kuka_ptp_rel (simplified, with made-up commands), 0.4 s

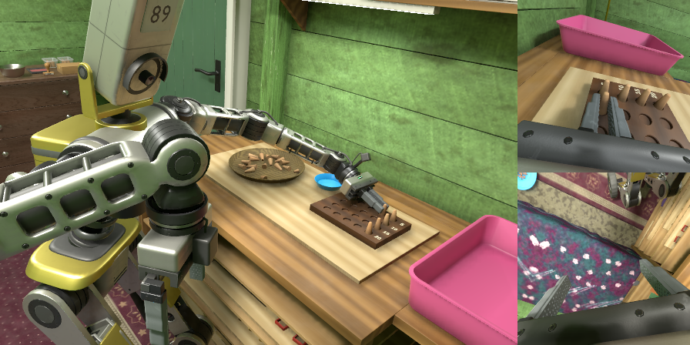R joints 160 75 -133 117 -65 106 -141, 318 -346 254, 0 0 -100, 0 100 0, 110. L joints 64 57 -83 54 -8 38 -98, 637 372 52, 75 -58 -32, -61 -79 1, 14. Torso joints 342. Base. Camera 487 -716 636, -18 88 -43, 97 23 6

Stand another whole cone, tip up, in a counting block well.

L: PTP_REL {A1 -0.13, A2 -0.07, A3 0.07, A4 -0.08, A5 0.05, A6 0.02, A7 -0.11}
L: GRIP(25.3)
